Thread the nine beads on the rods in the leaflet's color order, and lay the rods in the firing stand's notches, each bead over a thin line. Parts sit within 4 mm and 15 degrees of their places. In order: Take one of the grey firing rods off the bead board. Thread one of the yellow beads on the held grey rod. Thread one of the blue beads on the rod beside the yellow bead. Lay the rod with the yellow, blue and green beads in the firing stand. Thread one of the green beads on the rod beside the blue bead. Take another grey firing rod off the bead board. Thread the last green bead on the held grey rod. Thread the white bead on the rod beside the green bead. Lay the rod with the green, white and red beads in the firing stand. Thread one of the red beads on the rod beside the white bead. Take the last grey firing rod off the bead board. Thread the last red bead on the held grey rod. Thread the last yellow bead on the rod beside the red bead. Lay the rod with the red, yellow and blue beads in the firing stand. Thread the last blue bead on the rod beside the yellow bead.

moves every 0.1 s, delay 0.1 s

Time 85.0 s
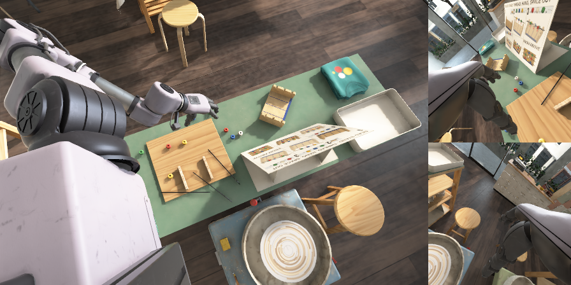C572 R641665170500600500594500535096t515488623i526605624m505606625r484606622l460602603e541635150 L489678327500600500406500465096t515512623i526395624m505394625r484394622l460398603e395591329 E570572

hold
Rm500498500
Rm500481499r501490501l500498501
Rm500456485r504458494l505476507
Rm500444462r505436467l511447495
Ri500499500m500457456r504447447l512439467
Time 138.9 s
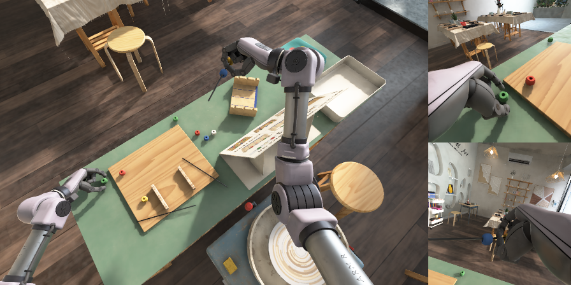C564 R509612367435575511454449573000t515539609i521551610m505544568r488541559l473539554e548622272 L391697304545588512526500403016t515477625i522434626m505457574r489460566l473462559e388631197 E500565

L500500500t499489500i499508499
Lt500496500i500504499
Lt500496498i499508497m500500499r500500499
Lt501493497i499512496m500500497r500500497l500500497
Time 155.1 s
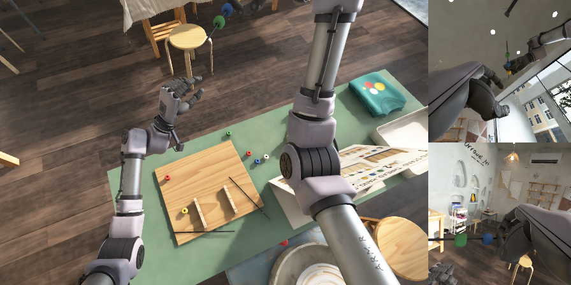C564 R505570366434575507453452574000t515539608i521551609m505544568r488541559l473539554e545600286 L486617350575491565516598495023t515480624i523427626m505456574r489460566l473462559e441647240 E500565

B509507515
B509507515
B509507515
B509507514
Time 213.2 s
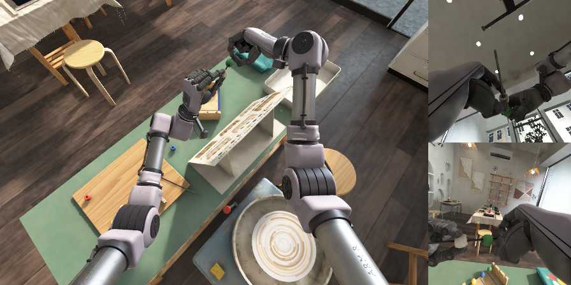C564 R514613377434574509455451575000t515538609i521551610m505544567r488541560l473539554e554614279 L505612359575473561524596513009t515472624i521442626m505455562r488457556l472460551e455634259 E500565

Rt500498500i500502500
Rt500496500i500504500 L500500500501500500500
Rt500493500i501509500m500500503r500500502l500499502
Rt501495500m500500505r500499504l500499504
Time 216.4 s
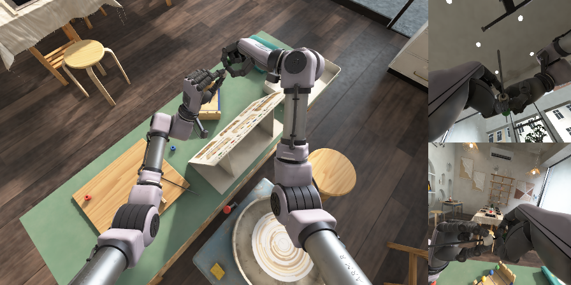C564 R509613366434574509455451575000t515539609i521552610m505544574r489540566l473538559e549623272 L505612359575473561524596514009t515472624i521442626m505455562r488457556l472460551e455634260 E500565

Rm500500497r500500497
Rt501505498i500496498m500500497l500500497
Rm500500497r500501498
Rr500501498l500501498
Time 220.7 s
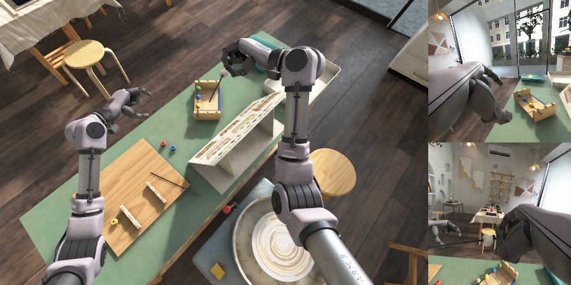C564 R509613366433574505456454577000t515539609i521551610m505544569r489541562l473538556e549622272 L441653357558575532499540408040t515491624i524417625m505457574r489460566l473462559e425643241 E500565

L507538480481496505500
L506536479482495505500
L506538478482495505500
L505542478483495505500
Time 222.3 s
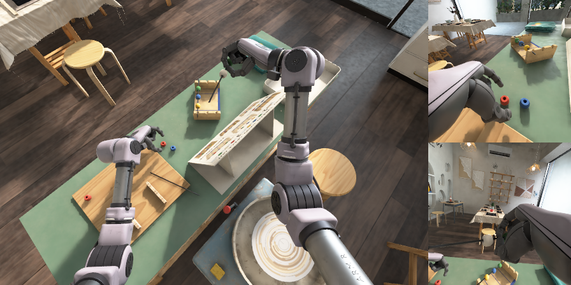C564 R509613366433574505456454577000t515539609i521551610m505544569r489541562l473538556e549622272 L445694343547588504508500400029t515484624i523425625m505457574r489460566l473462559e438647237 E500565

L500513500t500492500i499511500
Lt500492500i499511500
Lt500491500i499511500
Lt500490500i500504500
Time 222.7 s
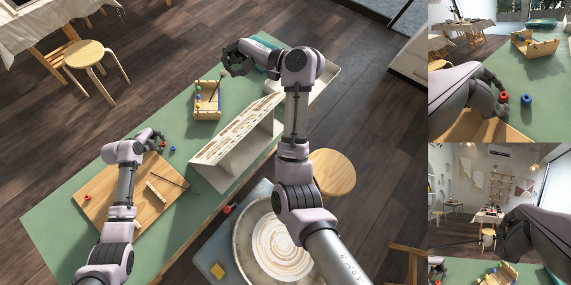C564 R509613366433574505456454577000t515539609i521551610m505544569r489541562l473538556e549622272 L445697343547588504508500400012t515474624i522438626m505457574r489460566l473462559e439647238 E500565

Lt500490500i500504500
Lt501499499i500504498
Lt501497498i499510496m500500498r500500498l500500499
Lt502494497i499514495m500500497r500500497l500500497
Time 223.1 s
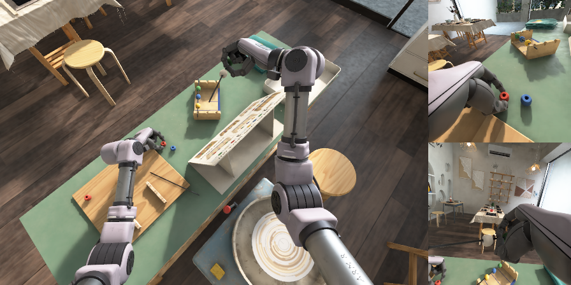C564 R509613366433574505456454577000t515539609i521551610m505544569r489541562l473538556e549622272 L445697343547588504508500400009t515473624i522441625m505457574r489460566l473462559e439647238 E500565

Lt501490497i499510496m500500497
Lt501488497i499509497m500500497r500500497
Lt502488497m500500497r500500497l500500498
Lm500500497l500500498
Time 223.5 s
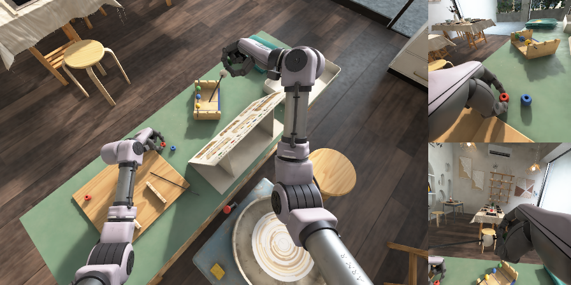C564 R509613366433574505456454577000t515539609i521551610m505544569r489541562l473538556e549622272 L445697343547588504508500400008t513472624i521442625m505457570r489460562l473462556e439647238 E500565

L501498500t503490498m500500497r500500497l500500498
L502486500501501500500m500500497l500499498
L505474501502502499500
L514470500506506497500m500500497r500499498l500499498
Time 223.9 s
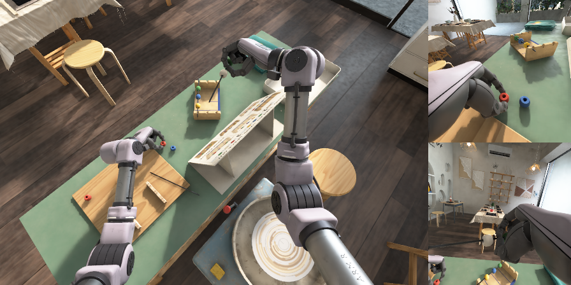C564 R509613366433574505456454577000t515539609i521551610m505544569r489541562l473538556e549622272 L446693343547588504508501400008t514472624i521442625m505457566r489460559l473462554e439647237 E500565

L524473499510511495500
L528477497512513494500
L528479498513513493500m500499498r500499498l500499499
L527481498513512493500
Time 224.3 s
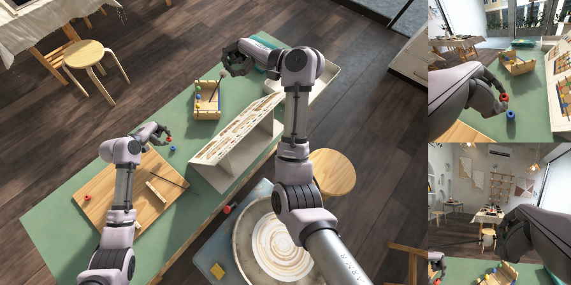C564 R509613366433574505456454577000t515539609i521551610m505544569r489541562l473538556e549622272 L457681343555583510491518402008t514472624i521442625m505456564r488459557l472461552e440648234 E500565

L526481497514511493500
L526479496515510493500
L524479496516509493500
L524478496516509493500
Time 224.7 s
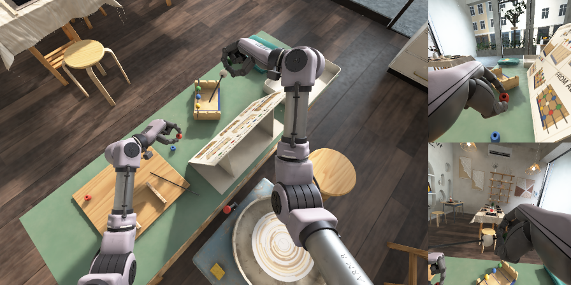C564 R509613366433574505456454577000t515539609i521551610m505544569r489541562l473538556e549622272 L468673342564575518480539410008t514472624i521442625m505456563r488458556l472460551e441649232 E500565

L523477495516508493500
L522475495517506492500
Rt502504498i499495497m500500501 L520474494517505492500t504489498m500499500r500499500
L519473493517504492500
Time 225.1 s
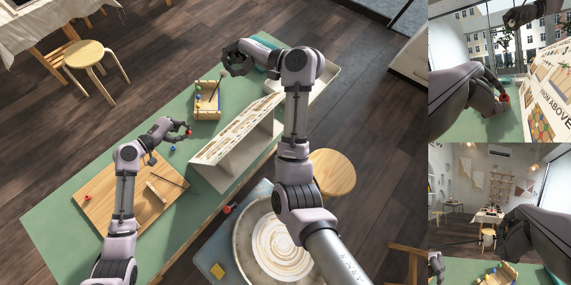C564 R509613366433574505456454577000t515539609i521551610m505544570r489541562l473538556e549622272 L478662340572563529477562425008t514472624i521442625m505455563r488458556l472460551e441650229 E500565

L517472494517503492500
L516470493518503492500
L514469492517502492500
L512468491517500492500
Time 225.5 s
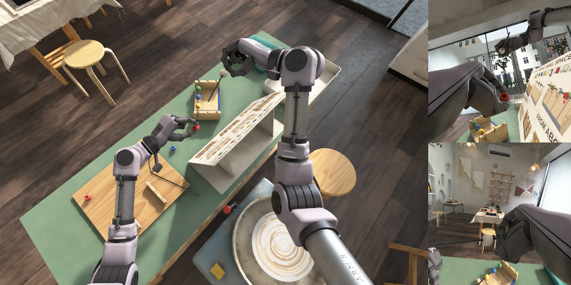C564 R509613366433574505456454577000t515539609i521551610m505544570r489541562l473538556e549622272 L484650338579548539481579441009t515472624i521441625m505455563r488457556l472460551e442651226 E500565

L511466491517498491500
L509466490517497491500
L507466490516497491500
L505464489516496490500
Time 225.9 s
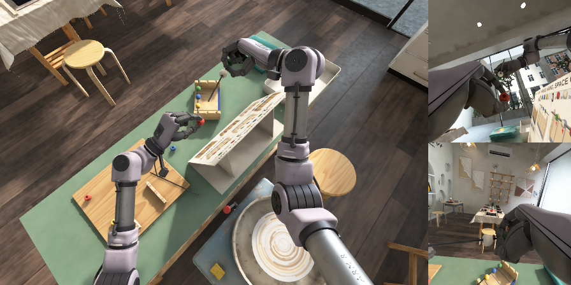C564 R509613366433574505456454577000t515539609i521551610m505544570r489541562l473538556e549622272 L489633334582525552494593465009t515472624i521441625m505455563r488457556l472460551e443652222 E500565

L502464489515495490500
L500464488515493490500
L498465488514493490500
L497471490511494491500
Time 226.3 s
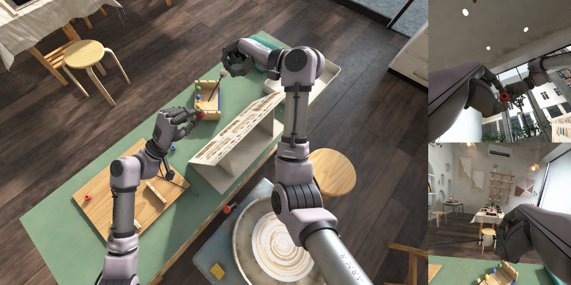C564 R509613366433574505456454577000t515539609i521551610m505544570r489541562l473538556e549622272 L489617330578502563510599486009t515472624i521441625m505455563r488457556l472460551e444652219 E500565

L497480493507495494500
L499489496504497496500
L500497498
hold
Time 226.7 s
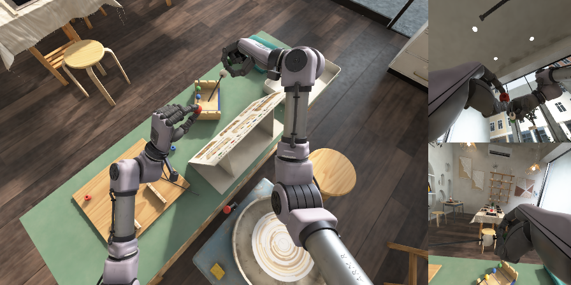C564 R509613366433574505456454577000t515539609i521551610m505544570r489541562l473538556e549622272 L488612328575493566516598493009t515472624i521441625m505455563r488457556l472460551e444652218 E500565

Lt501489497
L502499501
L509498503499502500500
L516497505498503501500
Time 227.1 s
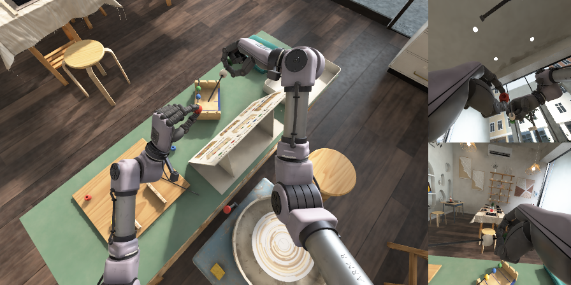C564 R509613366433574505456454577000t515539609i521551610m505544570r489541562l473538556e549622272 L490611328575493565516598492008t514472624i521441625m505455563r488457556l472460551e446652218 E500565

L516498509498502501500
L510499511
L506500512
L505499512
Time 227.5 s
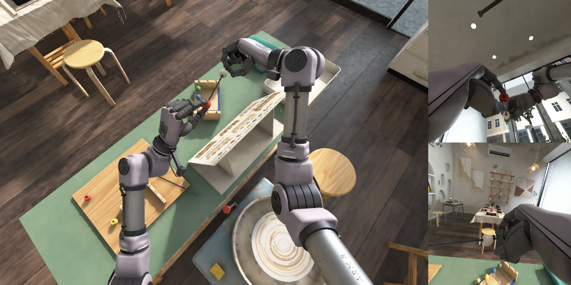C564 R509613366433574505456454577000t515539609i521551610m505544570r489541562l473538556e549622272 L495611332577494564515598491008t514471624i521441625m505455563r488457556l472460551e452651222 E500565

L505500512t504490497
L504500511
L502501507
L501500502
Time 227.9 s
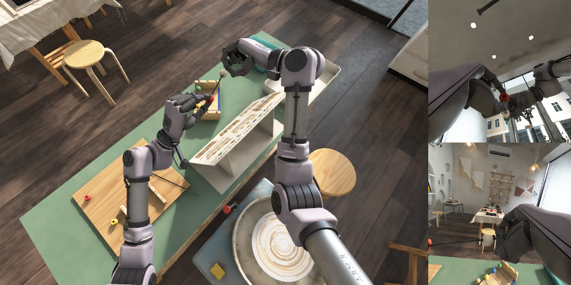C564 R509613366433574505456454577000t515539609i521551610m505544570r489541562l473538556e549622272 L496611337577494564515598491009t515472624i521441625m505455563r488457556l472460551e453650226 E500565

hold
hold
L504501512
L509501523
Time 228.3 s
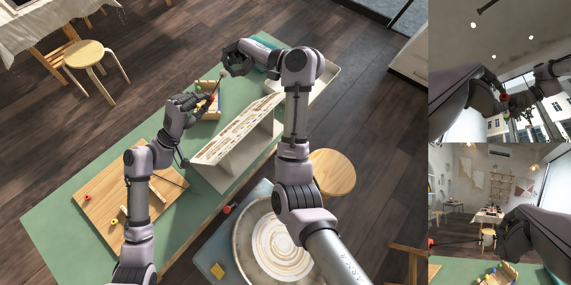C564 R509613366433574505456454577000t515539609i521551610m505544570r489541562l473538556e549622272 L496611337577495564515598490009t515472624i521441625m505455563r488457556l472460551e454650226 E500565

L511499527
L510499523
L505500513499499501500
L502501504
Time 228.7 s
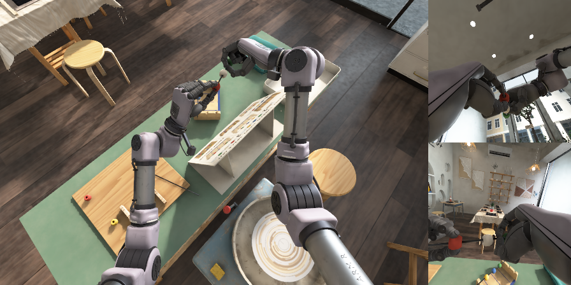C564 R509613366433574505456454577000t515539609i521551610m505544570r489541562l473538556e549622272 L501611347577494564515598491009t515472624i521441625m505455563r488457556l472460551e456647236 E500565

hold
hold
hold
R501502501497500502500 L499500501t501495499i500505499
R501504501495500503500 Lt500501500i500501500
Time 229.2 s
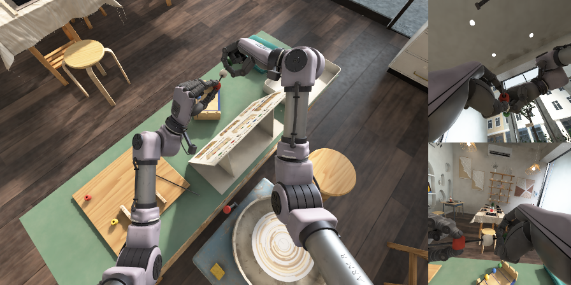C564 R509613366433574505456454577000t515539609i521551610m505544570r489541562l473538556e550622272 L501611347576496565514598490009t515472624i521441625m505455563r488457556l472460551e456647237 E500565

R500503501496500502500 Li500499500
R500501500 L499501500t500501500
L499502500i500499500
L500503500t500501500i500499500
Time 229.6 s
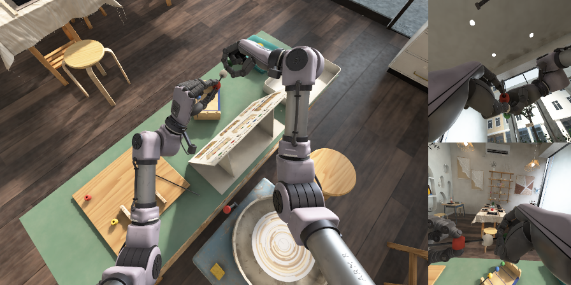C564 R509614366431572502457457579000t515539609i521551610m505544570r489541562l473538556e550622273 L500611347576496565514598490012t515474624i522440625m505455563r488457556l472460551e456647237 E500565

L500502500t500505500i500495500m500500501
L499502501t500509500i501489500m500501505r500502505l500501504
L496502502t500507500m500501506r500503506l501502505
L492503503t500503500i501493500m500500506r500502508l501502506
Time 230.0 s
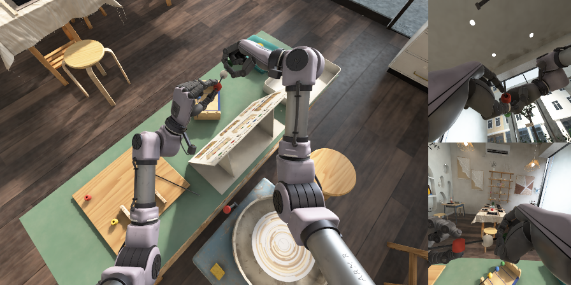C564 R509614366431572502457457579000t515539609i521551610m505544570r489541562l473538556e550622273 L500612348576496565514598490021t515480624i522432625m505455565r488458558l473461553e455647237 E500565

L485504503t500499500m500500506l500501504
L479505504i500499500m500501505r500500504l500500503
L477505505m500501504
R499498500 L479504504
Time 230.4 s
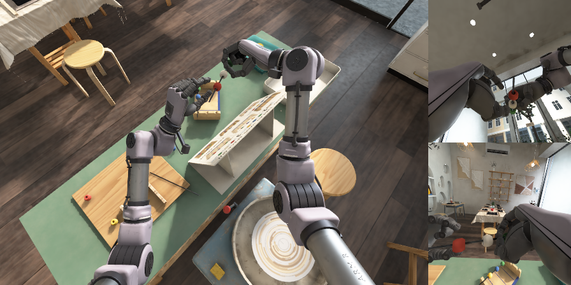C564 R509614366431572502457457579000t515539609i521551610m505544570r489541562l473538556e550622273 L494614349576496565514598490023t515480624i523428625m505456572r489460565l473462558e450647238 E500565

R500490500503500499500 L488502502
R500479499505500498500 L496501501500500499500
R500469499
R500461500
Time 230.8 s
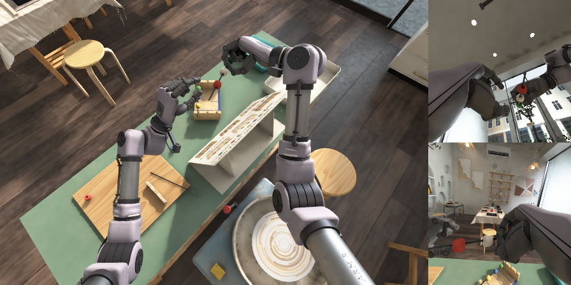C564 R509608366432573505456454577000t515539609i521551610m505544570r489541562l473538556e549620274 L489615350576495565515598490023t515480624i523428625m505456574r489460566l473462559e444646239 E500565

R500456501499500500500
R500452500498500500500
R500450500498500501500
R500452500498500501500
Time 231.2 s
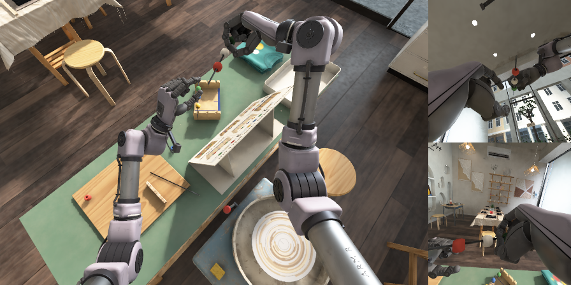C564 R509589366432573504456455578000t515539609i521551610m505544570r489541562l473538556e549611281 L489615350576495565515598490023t515480624i523428625m505456574r489460566l473462559e444646239 E500565

R501456500
R501461500499500500500
R500470500499500501500
R500479500
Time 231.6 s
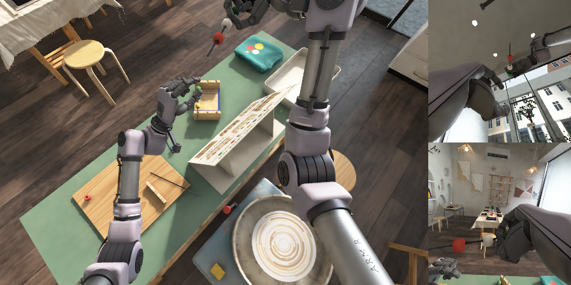C564 R509572366431573503457456579000t515539609i521551610m505544570r489541562l473538556e549601286 L489615350576495565515598490023t515480624i523428625m505456574r489460566l473462559e444646239 E500565

R500490500
R500496500
hold
hold
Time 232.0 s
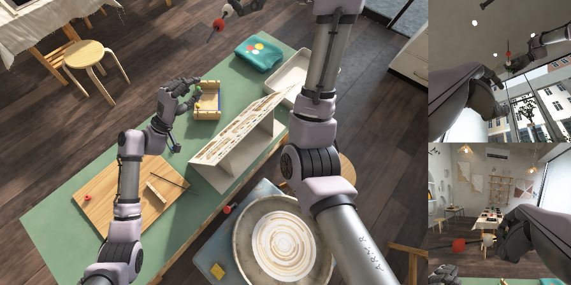C564 R509568366431572502457456579000t515539609i521551610m505544570r489541562l473538556e550599286 L489615350576495565515598490023t515480624i523428625m505456574r489460566l473462559e444646239 E500565

B501502503
B504506511
B509513524
B513520538
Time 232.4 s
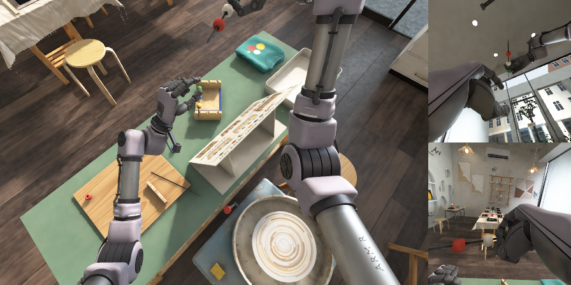C564 R506568367431572501456456578000t515539609i521551610m505544570r489541562l473538556e545599289 L486615350575495566515598490023t515480624i523428625m505456574r489460566l473462559e441646239 E500565

B518528551
B521533560
B523537568
B525540573
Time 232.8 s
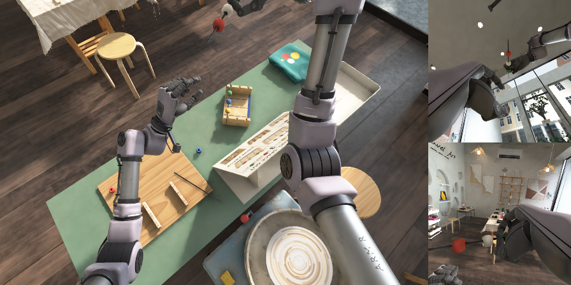C565 R498564369431572501456456578000t515539609i521551610m505544570r489541562l473538556e535595292 L477611353575495566515598490023t515480624i523428625m505456574r489460566l473462559e431643241 E500565

B526542578
B526541576
B525540574
B523538570
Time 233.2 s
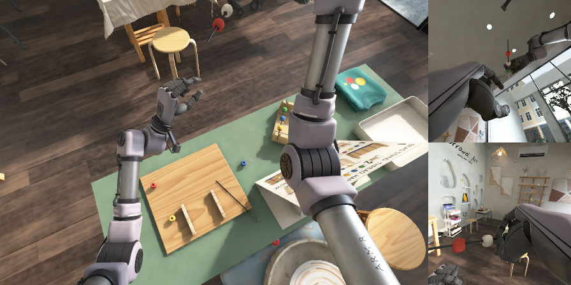C564 R502566361431572502456456579000t515539609i521551610m505544570r489541562l473538556e543597282 L482613345576495565515598490023t515480624i523428625m505456574r489460566l473462559e438645234 E500565

B521534563
B518528552
B514522541
B510515528
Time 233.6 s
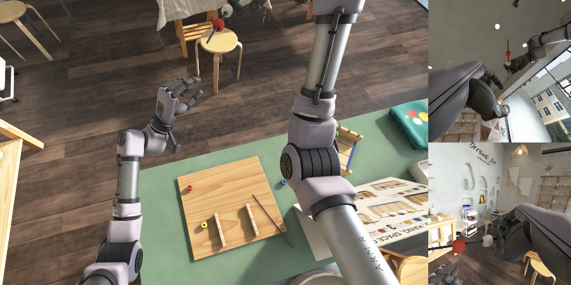C564 R507567361431572502456456579000t515539609i521551610m505544570r489541562l473538556e548598282 L487614345576495565515598490023t515480624i523428625m505456574r489460566l473462559e443646234 E500565

B505507513
hold
hold
hold
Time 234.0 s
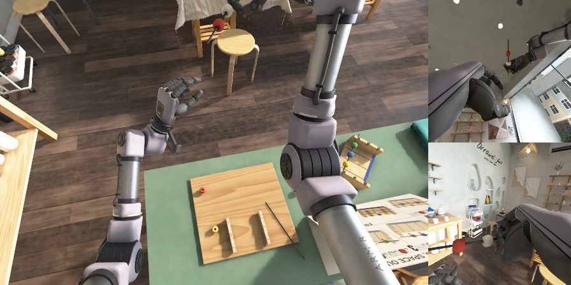C565 R507568364431572502457456579000t515539609i521551610m505544570r489541562l473538556e547600284 L487616348577495564515598490023t515480624i523428625m505456574r489460566l473462559e442647237 E500565

hold
R503507504500504500500
R508517509500508499500
R512527513499512498500
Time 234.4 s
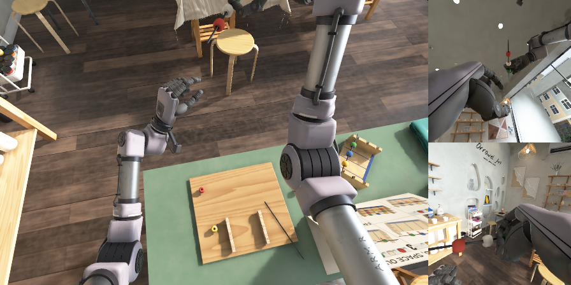C565 R507569365431572504459456580000t515539609i521551610m505544570r489541562l473538556e546601284 L486616348576495564515598490023t515480624i523428625m505456574r489460566l473462559e441647237 E500565

R515533517499516498500
R518539519498519498500
R520541519498520498500
R522540518498520498500
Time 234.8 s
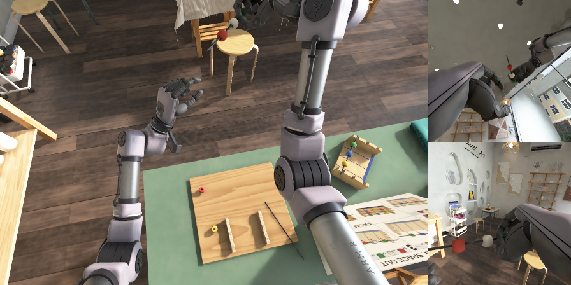C565 R514585373436574519479459589000t515539609i521551610m505544570r489541562l473538556e544611279 L486616348576495564515598490023t515480624i523428625m505456574r489460566l473462559e441647237 E500565

R522539517498520498500
R523539515498520498500
R523539513498520498500
R525538511498520498500
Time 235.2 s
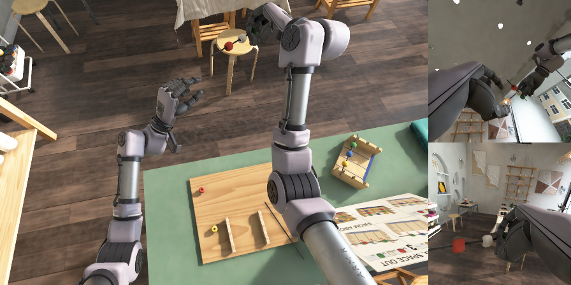C565 R523599380444576532500462592000t515539609i521551610m505544570r489541562l473538556e542617275 L486616348576495564515598490023t515480624i523428625m505456574r489460566l473462559e441647237 E500565

R525536510497520498500
R527537508497521498500
R528534506497521498500
R531534502496521498500
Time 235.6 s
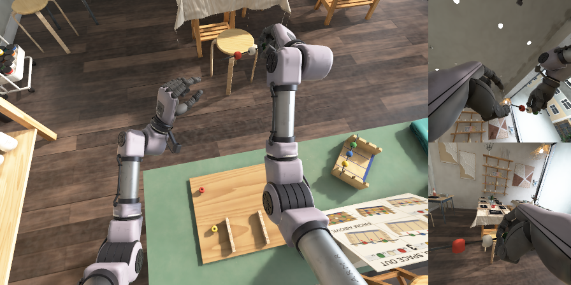C565 R534615384456579543526465590000t515539609i521551610m505544570r489541562l473538556e541623270 L486616348576495564515598490023t515480624i523428625m505456574r489460566l473462559e441647237 E500565

R532532500496520499500
R534531496496520499500
R536529493496520500500
R539527488496520500500
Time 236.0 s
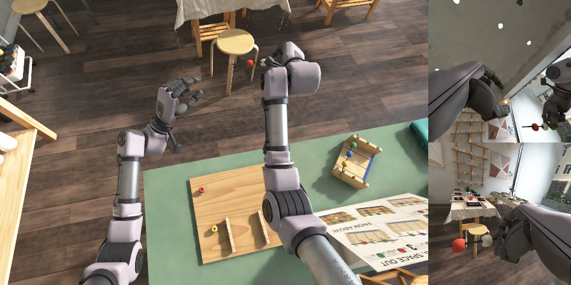C565 R548629385471582549550470581000t515539609i521551610m505544570r489541562l473538556e542627266 L486616348576495564515598490023t515480624i523428625m505456574r489460566l473462559e441647237 E500565

R542524483496520500500
R544522479495520500500
R543520477495520501500
R541518476495520501500
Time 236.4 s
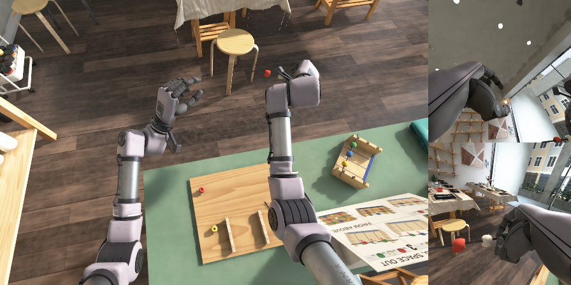C565 R566640378485585550571475565000t515539609i521551610m505544570r489541562l473538556e546632261 L486616348576495564515598490023t515480624i523428625m505456574r489460566l473462559e441647237 E500565

R538518475495520501500
R536517475495520502500
R533516477495519503500
R532515477495519503500
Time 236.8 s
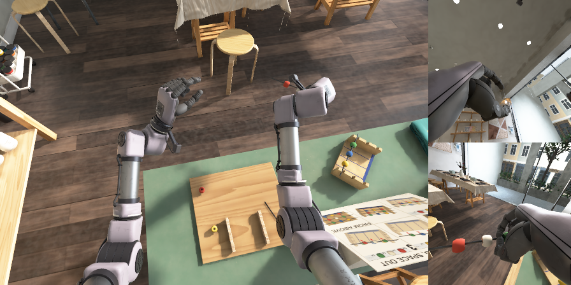C565 R584648367497589546589481541000t515539609i521551610m505544570r489541562l473538556e553636257 L486616348576495564515598490023t515480624i523428625m505456574r489460566l473462559e441647237 E500565

R530515477496520502500
R529515477496520503500
R527515478496519503500
R527514478496520504500
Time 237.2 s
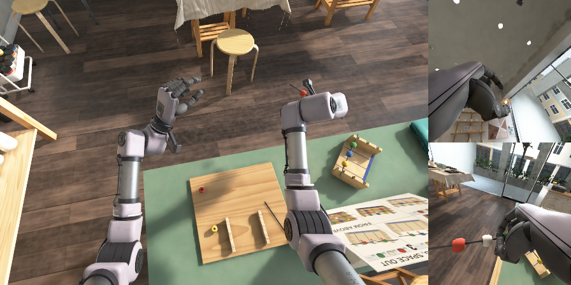C565 R597654357506591541598487515000t515539609i521551610m505544570r489541562l473538556e558637256 L486616348576495564515598490023t515480624i523428625m505456574r489460566l473462559e441647237 E500565

R525514478496520504500
R525514478497520504500
R524513478497519504500
R524513477497519504500
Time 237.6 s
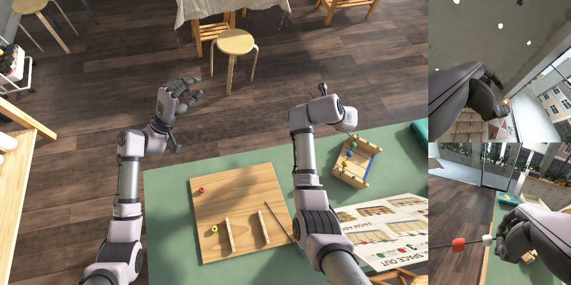C565 R608661347511593534599493487000t515539609i521551610m505544570r489541562l473538556e564637256 L486616348576495564515598490023t515480624i523428625m505456574r489460566l473462559e441647237 E500565

R523512478498519505500
R522513479498519505500
R521512480499519505500
R521512479499520505500
